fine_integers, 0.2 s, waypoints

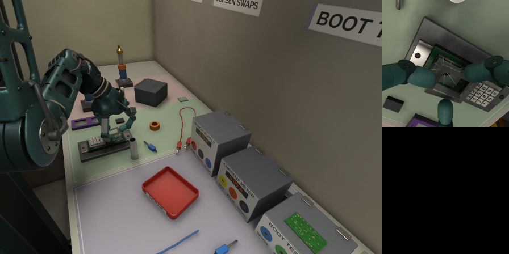R 195 137 46, 0 1 -100, -100 -1 0, 40, tips 0 -21 134, 27 16 136, -29 17 138. Base. Camera 143 -403 468, 43 67 -61, 87 -49 7
19473,13682,4630,-22273,22077,32,4040,0,-2135,13404,2695,1556,13636,-2861,1652,13784,0,0,0

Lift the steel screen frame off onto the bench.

19519,13741,5477,-22332,22148,-112,2543,0,-1739,13199,1046,756,12638,-1010,751,12687,-14,0,-2
